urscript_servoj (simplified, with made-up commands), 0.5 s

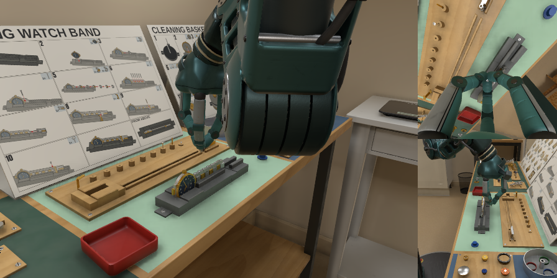R joints 72 10 106 30 -89 136, 255 -352 78, 1 0 -100, -94 35 -1, 0, tips 0 -7 153, 6 4 153, -8 5 152. Torso joints 779. Base. Camera 88 206 295, 25 -90 -35, -96 -28 3
servoj([1.2535, 0.1750, 1.8552, 0.5309, -1.5455, 2.3654])
rq_move(255)
set_thumb([0.000, -0.007, 0.153])
set_index([0.006, 0.004, 0.153])
set_middle([-0.008, 0.005, 0.152])
set_torso([0.779])
set_base([0.000, 0.000, 0.0000])

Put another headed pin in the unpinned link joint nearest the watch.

servoj([1.3287, 0.1224, 1.9048, 0.5607, -1.5857, 2.3074])
set_thumb([0.000, -0.005, 0.152])
set_index([0.003, 0.002, 0.151])
set_middle([-0.006, 0.004, 0.151])
set_base([0.000, 0.000, -0.0003])
